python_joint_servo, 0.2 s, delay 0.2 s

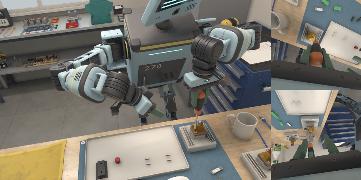R joints 125 45 -83 88 -49 82 -57, 516 -148 226, -16 64 -75, -97 -23 0, 50. L joints 137 6 -88 68 -73 102 -109, 533 5 243, 0 0 -100, 13 -99 0, 29. Torso joints 411. Base. Camera 1041 -293 740, -78 11 -61, 20 98 -7
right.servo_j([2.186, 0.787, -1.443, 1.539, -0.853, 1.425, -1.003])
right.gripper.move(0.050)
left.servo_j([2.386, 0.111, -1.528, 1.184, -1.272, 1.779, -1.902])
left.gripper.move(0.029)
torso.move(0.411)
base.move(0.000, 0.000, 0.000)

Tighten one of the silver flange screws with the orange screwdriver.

right.servo_j([2.186, 0.788, -1.443, 1.540, -0.853, 1.424, -1.003])
left.servo_j([2.429, 0.107, -1.601, 1.177, -1.215, 1.740, -0.986])
left.gripper.move(0.001)
